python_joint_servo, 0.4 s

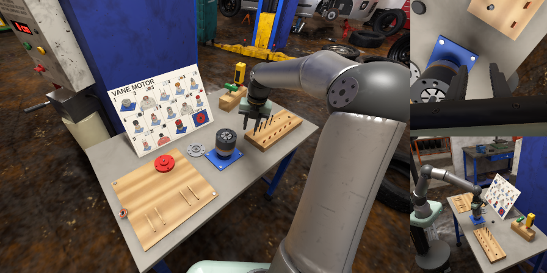R joints 24 30 32 92 -17 63 26, 576 -8 139, -1 0 -100, -24 -97 0, 31. Torso joints 489. Base. Head 2 45. Camera 14 153 644, 70 3 -71, 4 -100 0
arm.servo_j([0.422, 0.521, 0.560, 1.613, -0.298, 1.102, 0.462])
arm.gripper.move(0.031)
torso.move(0.489)
base.move(0.000, 0.000, 0.000)
head.move(0.038, 0.788)

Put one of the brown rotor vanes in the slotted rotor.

arm.servo_j([0.417, 0.633, 0.382, 1.542, -0.264, 1.024, 0.793])
arm.gripper.move(0.018)
head.move(0.035, 0.789)
